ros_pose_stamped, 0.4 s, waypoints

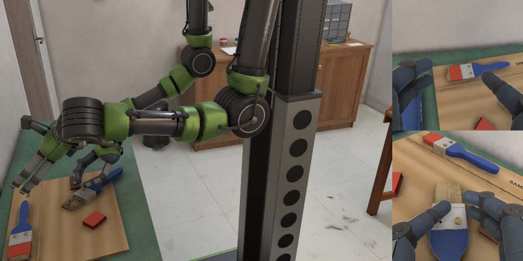R 503 -70 61, 75 44 -48, 59 -78 21, 16, tips 0 -17 145, 12 15 146, -12 17 148. L 608 146 242, 68 -18 -71, -26 -97 0, 61, tips 0 39 146, 12 -39 147, -12 -39 147. Base. Camera 472 885 677, -30 -84 -45, -94 34 -1
right_pose: {position: {x: 0.5026, y: -0.0702, z: 0.0613}, orientation: {x: -0.798, y: -0.324, z: -0.503, w: 0.074}}
right_gripper: {position: 0.0157}
right_thumb: {thumb_x: 0.0000, thumb_y: -0.0168, thumb_z: 0.1452}
right_index: {index_x: 0.0115, index_y: 0.0148, index_z: 0.1462}
right_middle: {middle_x: -0.0115, middle_y: 0.0172, middle_z: 0.1479}
left_pose: {position: {x: 0.6083, y: 0.1463, z: 0.2421}, orientation: {x: 0.916, y: -0.120, z: 0.379, w: 0.049}}
left_gripper: {position: 0.0606}
left_thumb: {thumb_x: 0.0000, thumb_y: 0.0392, thumb_z: 0.1460}
left_index: {index_x: 0.0115, index_y: -0.0385, index_z: 0.1468}
left_middle: {middle_x: -0.0115, middle_y: -0.0385, middle_z: 0.1468}
base: {forward: 0.0000, left: 0.0000, turn_left: 0.000}

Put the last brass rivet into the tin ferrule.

right_pose: {position: {x: 0.5169, y: -0.1177, z: 0.0588}, orientation: {x: -0.721, y: -0.459, z: -0.513, w: 0.082}}
right_gripper: {position: 0.0152}
right_thumb: {thumb_x: 0.0000, thumb_y: -0.0169, thumb_z: 0.1451}
right_index: {index_x: 0.0115, index_y: 0.0151, index_z: 0.1462}
right_middle: {middle_x: -0.0115, middle_y: 0.0157, middle_z: 0.1464}
left_pose: {position: {x: 0.6066, y: 0.1462, z: 0.2429}, orientation: {x: 0.916, y: -0.119, z: 0.380, w: 0.049}}
left_gripper: {position: 0.0613}
left_thumb: {thumb_x: 0.0000, thumb_y: 0.0391, thumb_z: 0.1461}
left_index: {index_x: 0.0115, index_y: -0.0386, index_z: 0.1466}
left_middle: {middle_x: -0.0115, middle_y: -0.0386, middle_z: 0.1466}
base: {forward: -0.0002, left: 0.0002, turn_left: 0.000}
